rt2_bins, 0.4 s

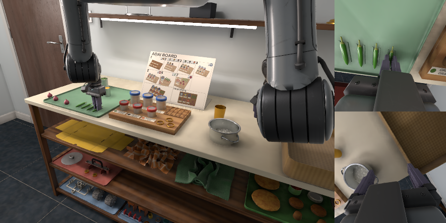R 315 -337 958, 32 -13 -94, -39 -92 0, 94. L 310 484 819, 0 0 -100, 0 -100 0, 9. Base. Camera -441 -271 1289, 82 38 -43, 43 -90 3

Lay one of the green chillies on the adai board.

0 128 128 128 128 128 128 0 131 119 161 128 128 128 236 128 128 128
